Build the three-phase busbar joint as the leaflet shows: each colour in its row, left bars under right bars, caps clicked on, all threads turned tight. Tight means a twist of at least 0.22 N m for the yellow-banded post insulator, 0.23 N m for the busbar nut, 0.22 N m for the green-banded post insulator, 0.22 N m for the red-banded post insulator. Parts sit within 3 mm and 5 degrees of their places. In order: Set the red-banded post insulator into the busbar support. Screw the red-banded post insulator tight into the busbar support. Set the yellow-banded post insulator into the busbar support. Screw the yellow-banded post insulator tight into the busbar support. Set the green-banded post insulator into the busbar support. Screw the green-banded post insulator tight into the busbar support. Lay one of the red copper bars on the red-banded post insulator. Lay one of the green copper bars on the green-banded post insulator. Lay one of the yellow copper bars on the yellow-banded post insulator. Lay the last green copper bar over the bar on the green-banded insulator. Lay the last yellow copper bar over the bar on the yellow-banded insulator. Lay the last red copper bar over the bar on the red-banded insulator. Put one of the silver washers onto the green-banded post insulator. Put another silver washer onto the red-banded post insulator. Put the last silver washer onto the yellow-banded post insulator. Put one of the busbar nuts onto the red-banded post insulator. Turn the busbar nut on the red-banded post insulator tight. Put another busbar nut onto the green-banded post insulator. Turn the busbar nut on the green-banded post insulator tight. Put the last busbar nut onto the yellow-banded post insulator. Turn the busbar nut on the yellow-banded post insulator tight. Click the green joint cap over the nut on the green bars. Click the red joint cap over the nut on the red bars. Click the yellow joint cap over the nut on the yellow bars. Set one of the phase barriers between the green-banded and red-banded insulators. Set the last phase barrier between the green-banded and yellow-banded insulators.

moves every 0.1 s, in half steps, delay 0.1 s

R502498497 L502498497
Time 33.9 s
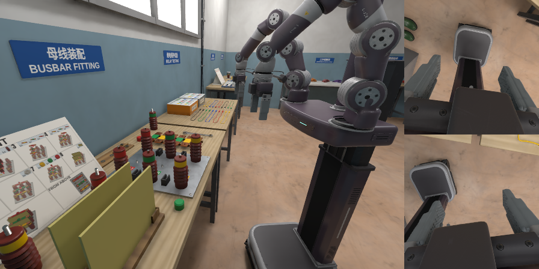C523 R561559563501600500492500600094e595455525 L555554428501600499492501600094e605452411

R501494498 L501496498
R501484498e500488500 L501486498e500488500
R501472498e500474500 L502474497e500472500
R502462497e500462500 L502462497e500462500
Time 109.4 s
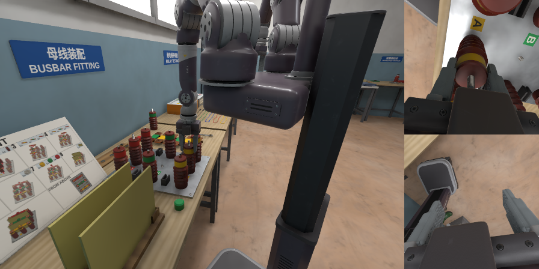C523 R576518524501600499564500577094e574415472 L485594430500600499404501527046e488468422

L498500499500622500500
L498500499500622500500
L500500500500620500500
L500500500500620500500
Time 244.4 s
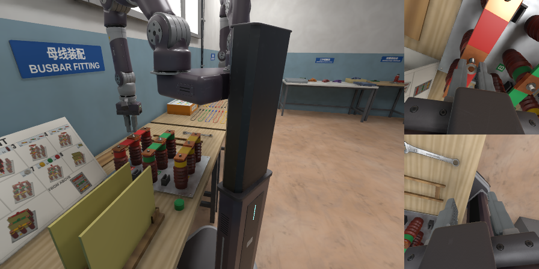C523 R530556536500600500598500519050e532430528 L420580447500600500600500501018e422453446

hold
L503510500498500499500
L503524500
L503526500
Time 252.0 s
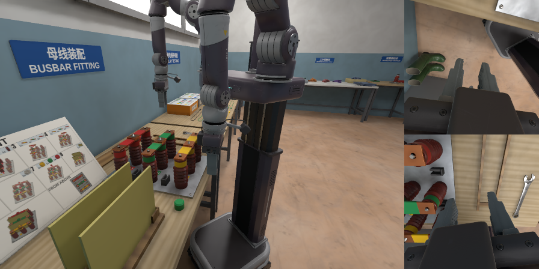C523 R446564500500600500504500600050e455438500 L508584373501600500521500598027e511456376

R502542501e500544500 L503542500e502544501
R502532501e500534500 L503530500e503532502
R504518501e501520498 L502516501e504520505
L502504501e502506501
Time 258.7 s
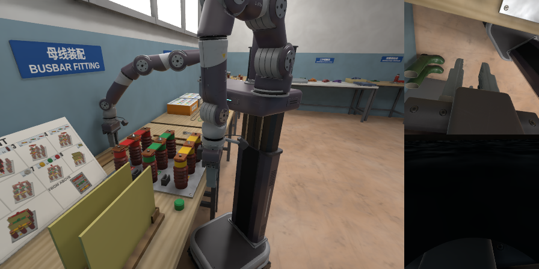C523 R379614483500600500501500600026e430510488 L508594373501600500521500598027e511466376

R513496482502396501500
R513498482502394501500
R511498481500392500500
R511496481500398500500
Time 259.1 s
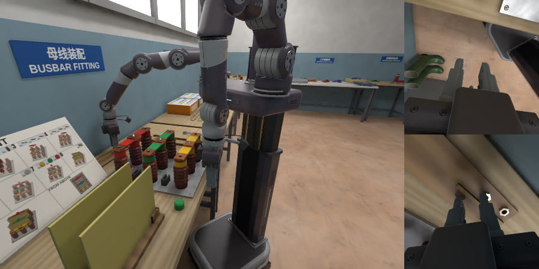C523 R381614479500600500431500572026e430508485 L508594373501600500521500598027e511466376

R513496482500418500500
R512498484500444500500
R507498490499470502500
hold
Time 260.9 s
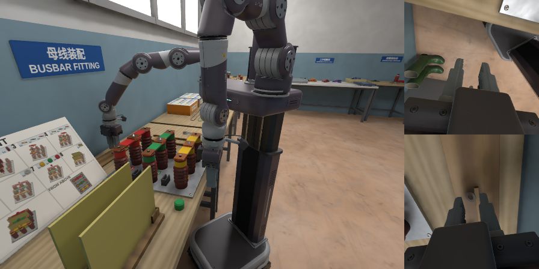C523 R383614475500600500403500525026e431507482 L508594373501600500521500598027e511466376

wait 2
R503498502
hold
R504498501
hold
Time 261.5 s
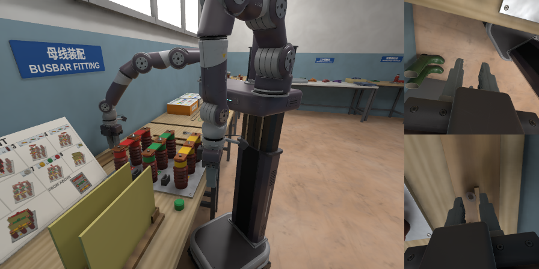C523 R383614475500600500403500525026e431507482 L508594373501600500521500598027e511466376

hold
R502496501
R503494502
hold
hold
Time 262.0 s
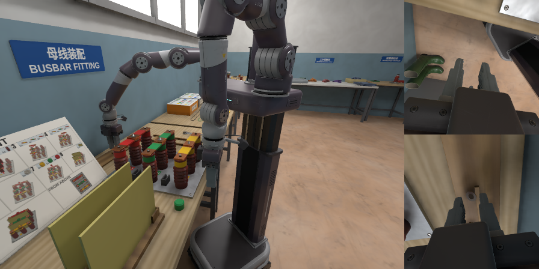C523 R383614475500600500403500525026e431506483 L508594373501600500521500598027e511466376

hold
hold
R501500498
hold
hold
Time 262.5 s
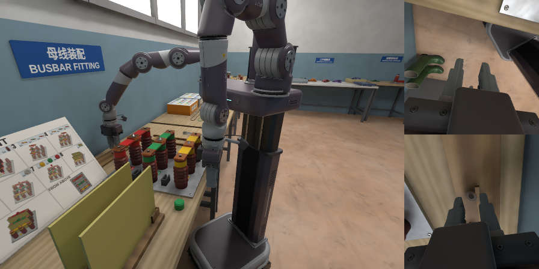C523 R383614475500600500403500524026e431507482 L508594373501600500521500598027e511466376

hold
hold
R503496502
hold
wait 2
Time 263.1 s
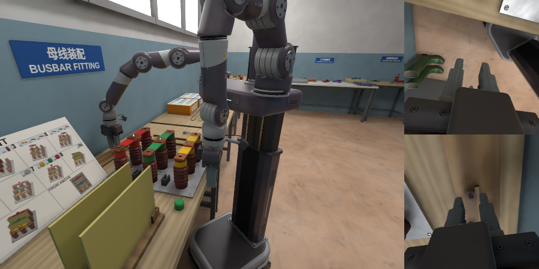C523 R383614475500600500403500525026e431506483 L508594373501600500521500598027e511466376

R501498498
R501500498
hold
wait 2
R504496501
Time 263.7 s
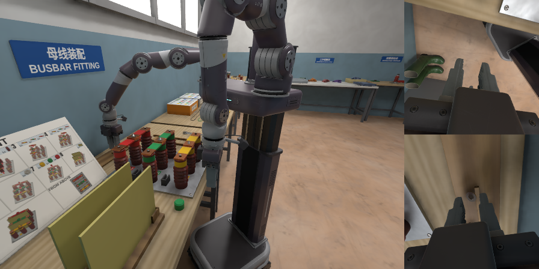C523 R383614475500600500403500524026e431507482 L508594373501600500521500598027e511466376

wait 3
R502498501
hold
R502498501499498502500
hold
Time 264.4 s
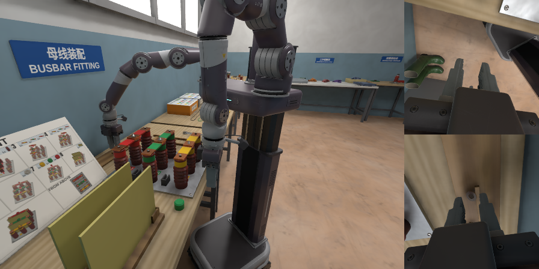C523 R383614475500600500403500524026e431507483 L508594373501600500521500598027e511466376

R502498501500500500500
hold
hold
R503496500
R504496498
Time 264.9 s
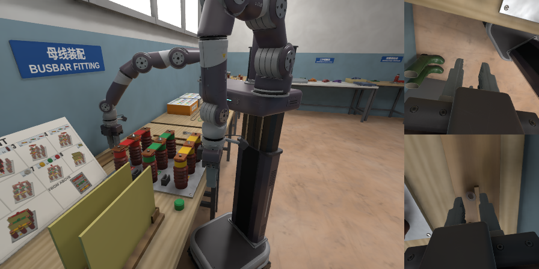C523 R383614475500600500403500524026e431507483 L508594373501600500521500598027e511466376

hold
R503496500
hold
hold
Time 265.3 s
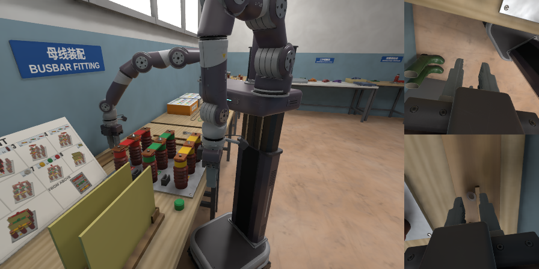C523 R383614475500600500403500524026e431506482 L508594373501600500521500598027e511466376

R502500501
hold
hold
hold
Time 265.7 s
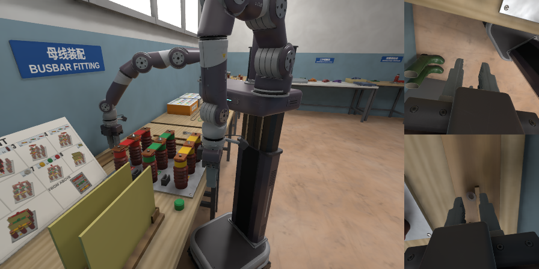C523 R383614475500600500403500524026e431507483 L508594373501600500521500598027e511466376

R501498498
hold
R501498498
hold
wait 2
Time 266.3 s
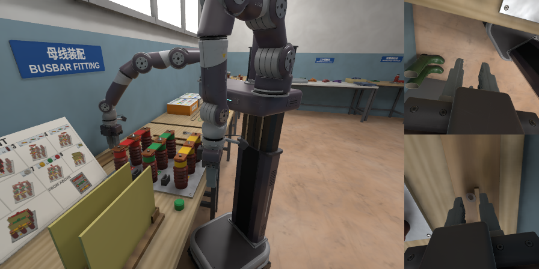C523 R383614474500600500403500524026e431507482 L508594373501600500521500598027e511466376

R503498502502484504500
R504498501504468508500
R503496500506458512500
R504496501508456513500
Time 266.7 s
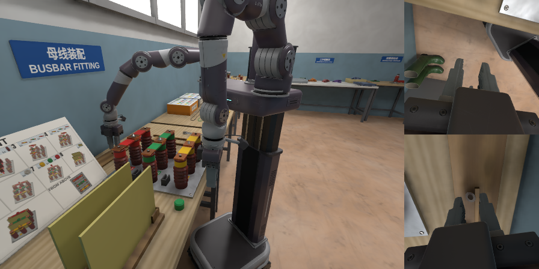C523 R383615475496600502400496508026e431505482 L508594373501600500521500598027e511466376

R504494501508456513500
R504496501511454513500
R504496501511454513500
R504496501512454511500
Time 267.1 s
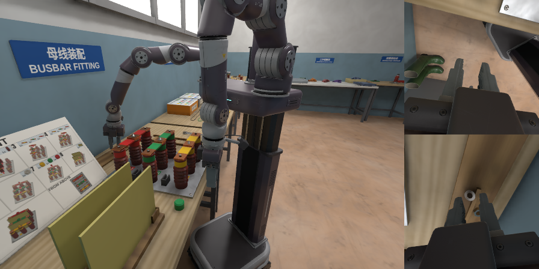C523 R383614475485599505404487474026e431501480 L508594373501600500521500598027e511466376

R504496501513456509500
R506498499515456511500
R506496499515456511500
R506496499516456509500
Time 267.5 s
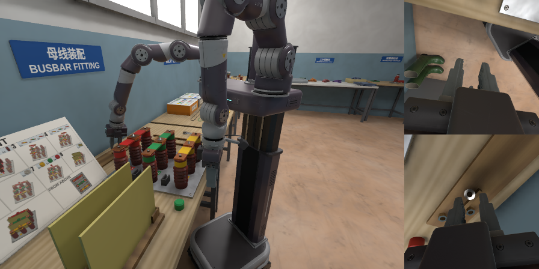C523 R384614475477597508417485446026e432499478 L508594373501600500521500598027e511466376

R506496502516456509500
R506498502519456508500
R506496502520458510500
R506496502520458510500e522508494
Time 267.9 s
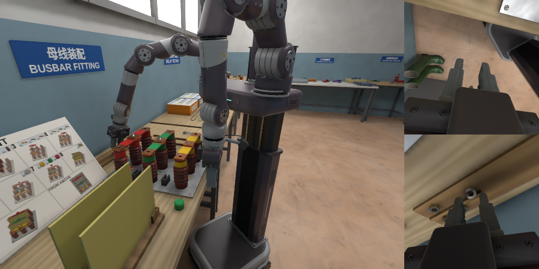C523 R384613475466593511444490418026e435499477 L508594373501600500521500598027e511466376

R506496502520460507500
R504498501518466506500
R502498501512480504500
hold
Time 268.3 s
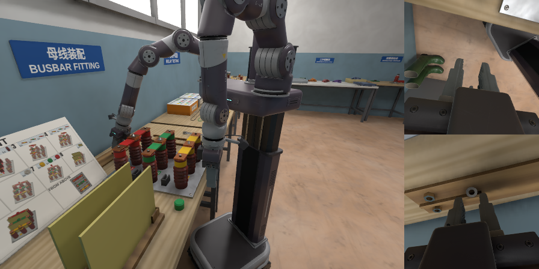C523 R384613475458590514468499405026e440500476 L508594373501600500521500598027e511466376

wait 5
R503498502
hold
hold
hold
R494508501500498503500
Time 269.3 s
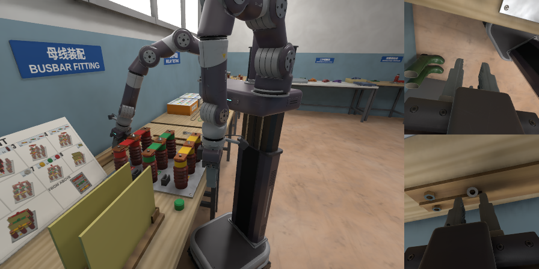C523 R384613475458590514469500405026e440500476 L508594373501600500521500598027e511466376

R489518502
R488522503500500503500
R490518503
R493514503
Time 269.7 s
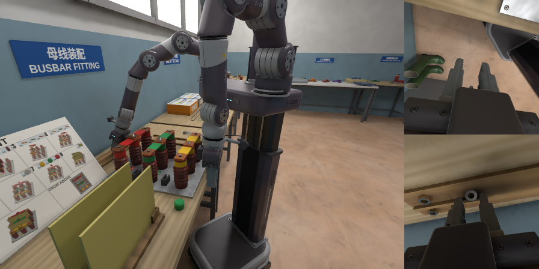C523 R382617475456589514469500405026e440504476 L508594373501600500521500598027e511466376

R496510502
R500506503
hold
hold
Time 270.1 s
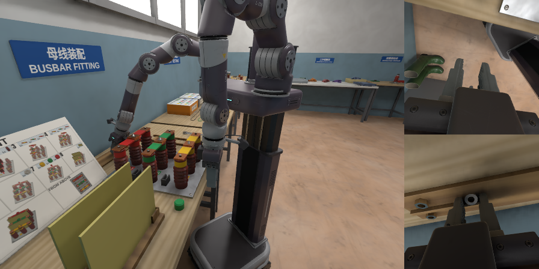C523 R381619476456589514469500405026e439507476 L509594373501600500521500598027e511466376

R502500501500500500490
hold
hold
hold
R508482499498502499495
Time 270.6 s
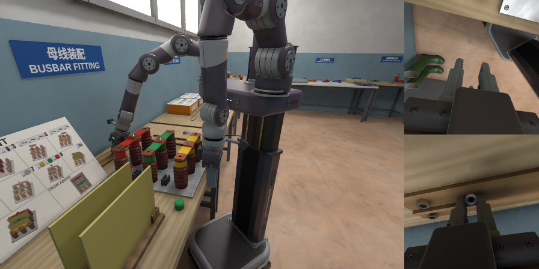C523 R381619476456589514469500405019e439507476 L508594373501600500521500598027e511467376

R515466496496506499500
R518456496490518497500
R518454496483530493500
R514456495480538490500
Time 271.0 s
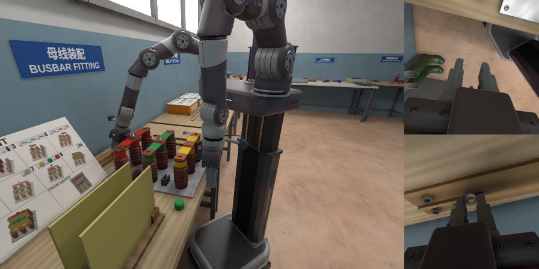C523 R383614475458590513463497407019e440501476 L508594373501600500521500598027e511466376

R512460497480542490500
R511462498480542490500
R510462497481542492500
R511464498483542490500
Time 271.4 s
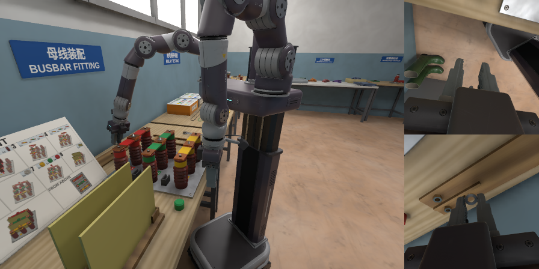C523 R385605474467594511438487423019e436490476 L508594373501600500521500598027e511466376

R511462498484542491500
R511464498485542489500
R512464497485542489500
R512464497487542488500
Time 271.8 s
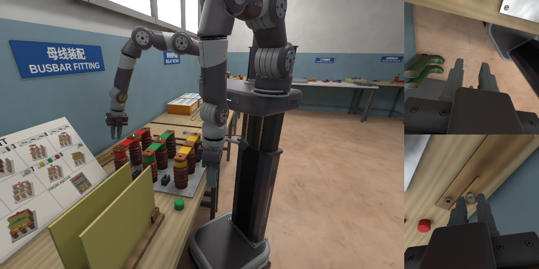C523 R387597473477597508416484448019e435482477 L508594373501600500521500598027e511466376

R511462498488544489500
R512462497489544487500
R511462495489542487500
R511464495491542486500
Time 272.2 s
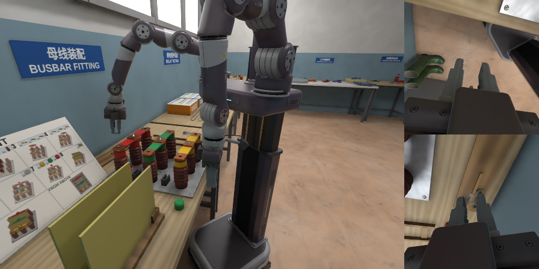C523 R390591473486599505404487475019e436476479 L508594373501600500521500598027e511466376

R511464498492542487500
R510466497494538488500
R508472499495532489500
R506482499497520493500
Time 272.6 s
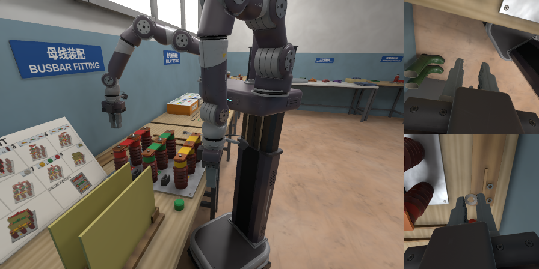C523 R392583472497600501401497510019e437472480 L508594373501600500521500598027e511466376

hold
hold
hold
R514484495
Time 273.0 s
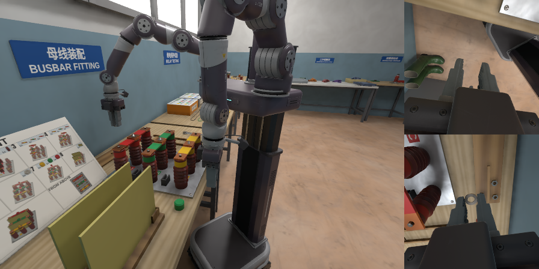C523 R392580471500600500402500519019e437471481 L508594373501600500521500598027e511466376

R529470484
R557470462
R583476444
R602484433
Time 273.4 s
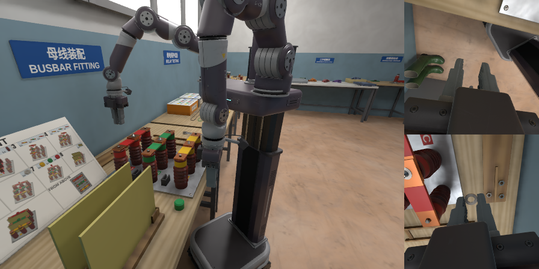C523 R400576466499600500402500519019e441465478 L508594373501600500521500598027e511466376

R613492429
R617498434
R620498439
R623498448
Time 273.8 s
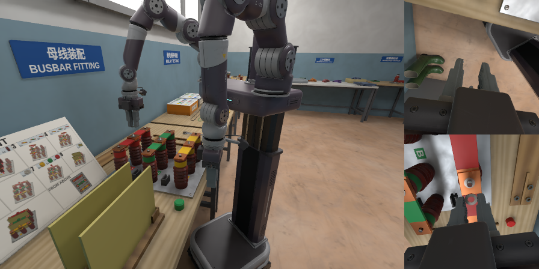C523 R424574451499600500402499519019e451456467 L509594373501600500521500598027e511466376

R628500456501500498500
R631500462
R631498466
R631500472
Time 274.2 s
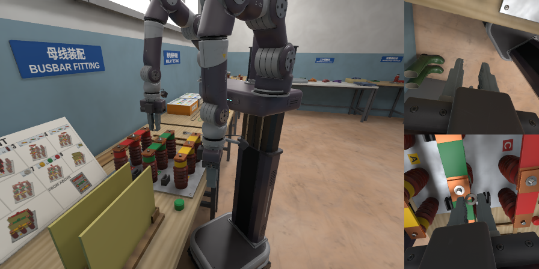C523 R451574441499600501402499519019e464451456 L509594373501600500521500598027e511466376

R632504474
R625508477
R613514480
R580522488
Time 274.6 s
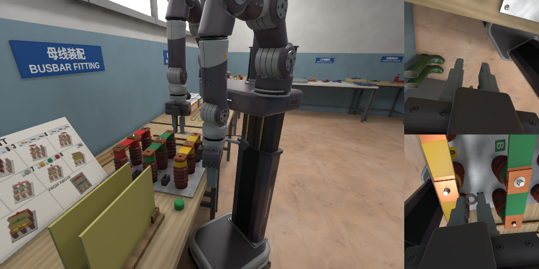C523 R477576435500600500402500519019e481449446 L509594373501600500521500598027e511467376

R545524493500500500500
R518514496
hold
hold
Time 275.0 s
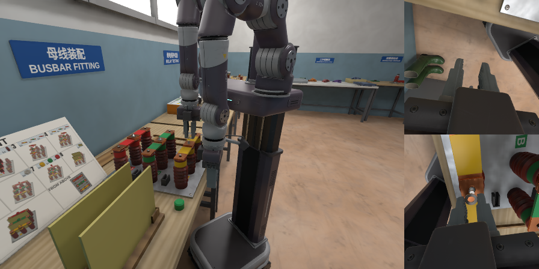C523 R486580434500600500402500519019e489453439 L509594373501600500521499598027e511467376

hold
hold
hold
hold
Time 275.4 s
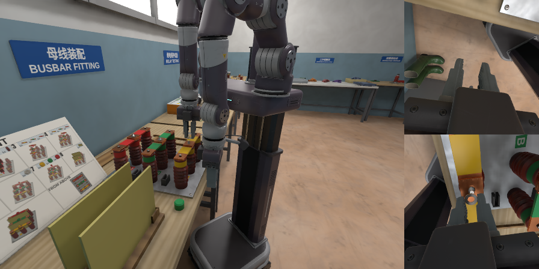C523 R486580434500600500402500519019e489453439 L509594373501600500521500598027e511467376

R499498502
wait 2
R500500503
hold
R500506500
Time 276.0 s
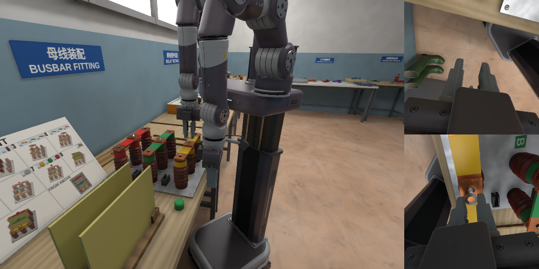C523 R486580434500600500402500519019e488453439 L509594373501600500521500598027e511467376

R500516497
R500524497
R498524499
R500518503
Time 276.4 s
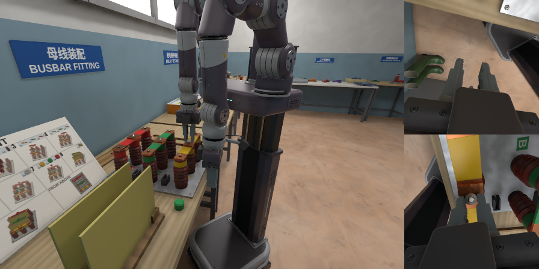C523 R486584433500600500402500519019e488456437 L509594373501600500521500598027e511467376

R500508503
hold
hold
hold
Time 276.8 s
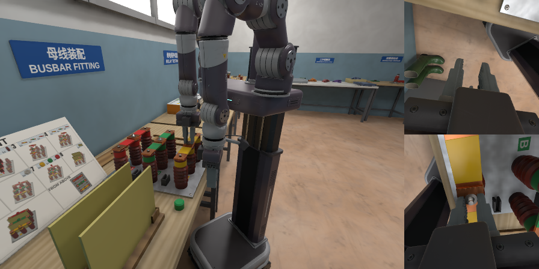C523 R485585433500600500402500519019e487458436 L509594373501600500521500598027e511467376

hold
R500500503500500500510
R500500503500500500508
hold
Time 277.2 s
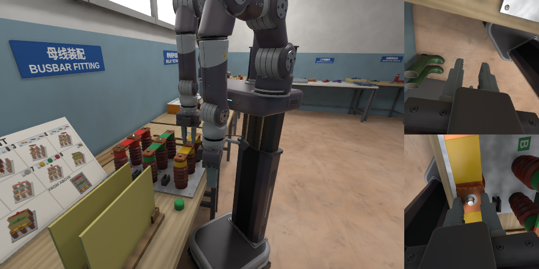C523 R485585433500600501402500519029e487459436 L509594373501600500521500598027e511467376

hold
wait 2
R500484503
R496468505
R477462518500502500500
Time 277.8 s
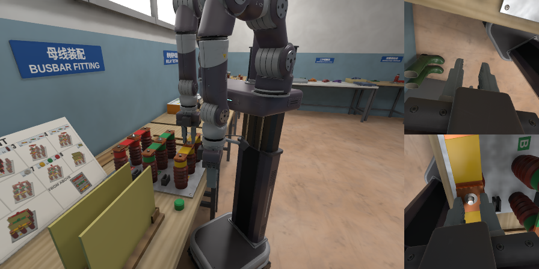C523 R485584433500600501402500519027e487458436 L509594373501600500521499598027e511467376

R454466533500506500500
R422474550500514500500
R397480564500526500500
R384486572500540500500
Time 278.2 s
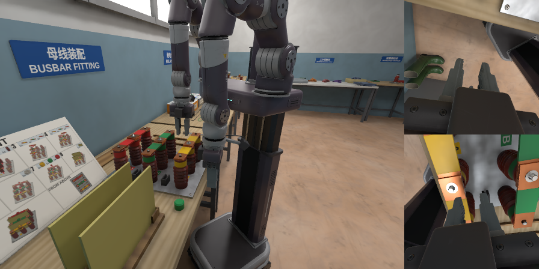C523 R476577439500600500403500524027e479451445 L509594373501600500521500598027e511467376

R381488572500548500500
R381490572500552500500
R381492572499556502500
R382496575500556503500
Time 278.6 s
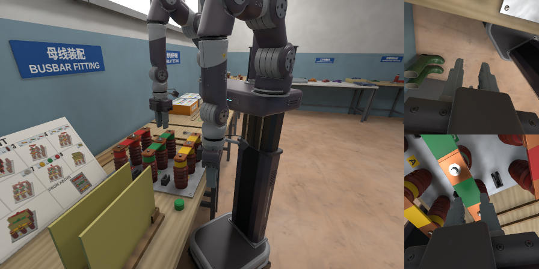C523 R451575454501600500416501554027e462450462 L508594373501600500521500598027e511466376

R382500575502556501497
R382504575502556501500
R381508572502556501500
R383516573502556501500
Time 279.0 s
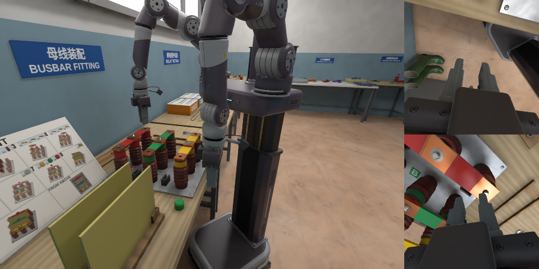C523 R425575469501600499445501583024e450453477 L509594373501600500521500598027e511466376

R386526573500556503500
R388540570502556504500
R393554566502556501500
R405574560502552501500
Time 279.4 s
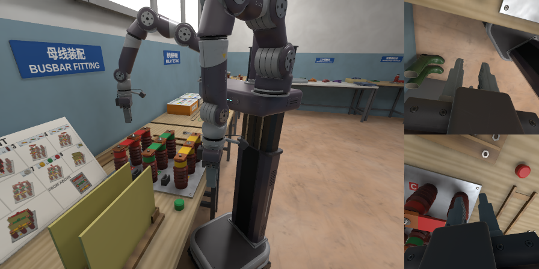C523 R401581485501600500483501599024e439466489 L508594373501600500521500598027e511466376

R419590550500548503500
R443604538502538504500
R465610524502526504500
R485590511500514503500
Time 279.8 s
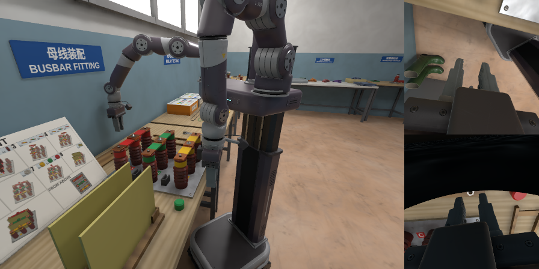C523 R383599496502600500518500598024e430491496 L508594373501600500521500598027e511466376

R496560502
R500530500
hold
R503498500500500503500
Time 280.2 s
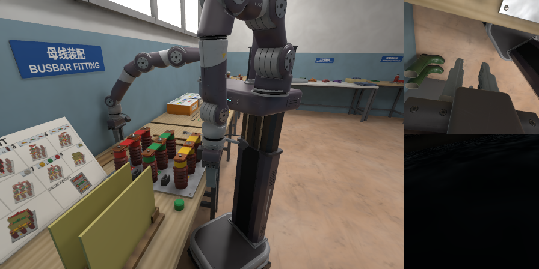C523 R381613497501600500524500597024e430507496 L508594373501600500521500598027e511466376

hold
hold
hold
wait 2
R504496498
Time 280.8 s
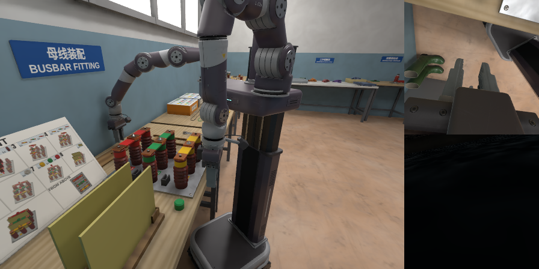C523 R381614497500600500524500597024e430507496 L508594373501600500521500598027e511466376

hold
hold
hold
R499510502
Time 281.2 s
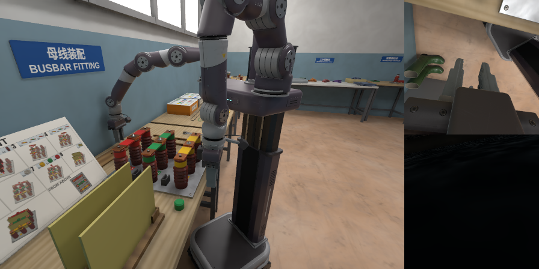C523 R381614497500600500524500597024e430507496 L508594373501600500521500598027e511466376

R496522502
R498524503
R499520502
R500516500
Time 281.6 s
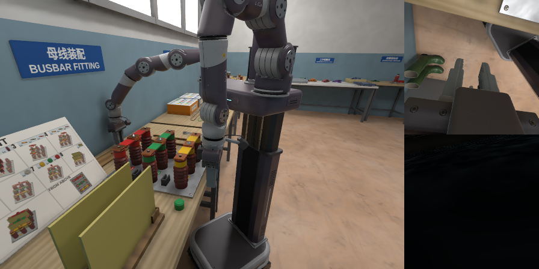C523 R380618497500600500524500597024e430512496 L508594373501600500521500598027e511466376

R503514500
hold
hold
hold
